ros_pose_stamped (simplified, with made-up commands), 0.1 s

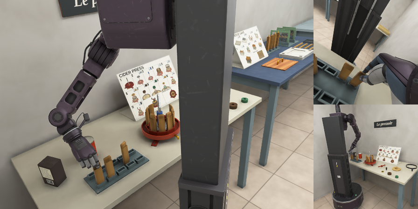R 277 5 105, -13 -12 -98, -86 51 5, 0, tips 13 31 105, 14 47 106, 5 37 62, -8 34 56, -18 33 50. Base. Camera -186 537 670, 33 -82 -47, -94 -34 -8
pose: {position: {x: 0.2775, y: 0.0053, z: 0.1049}, orientation: {x: 0.493, y: -0.866, z: 0.023, w: 0.086}}
gripper: {position: 0.0000}
thumb: {thumb_x: 0.0126, thumb_y: 0.0313, thumb_z: 0.1050}
index: {index_x: 0.0135, index_y: 0.0471, index_z: 0.1061}
middle: {middle_x: 0.0053, middle_y: 0.0369, middle_z: 0.0624}
ring: {ring_x: -0.0084, ring_y: 0.0336, ring_z: 0.0557}
little: {little_x: -0.0181, little_y: 0.0332, little_z: 0.0498}
base: {forward: 0.0000, left: 0.0000, turn_left: 0.000}

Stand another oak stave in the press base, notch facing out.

pose: {position: {x: 0.2776, y: 0.0050, z: 0.1047}, orientation: {x: 0.493, y: -0.866, z: 0.023, w: 0.086}}
thumb: {thumb_x: 0.0132, thumb_y: 0.0375, thumb_z: 0.1029}
index: {index_x: 0.0141, index_y: 0.0422, index_z: 0.1038}
middle: {middle_x: 0.0053, middle_y: 0.0369, middle_z: 0.0594}
ring: {ring_x: -0.0084, ring_y: 0.0336, ring_z: 0.0531}
little: {little_x: -0.0181, little_y: 0.0331, little_z: 0.0483}
base: {forward: 0.0000, left: 0.0001, turn_left: 0.000}
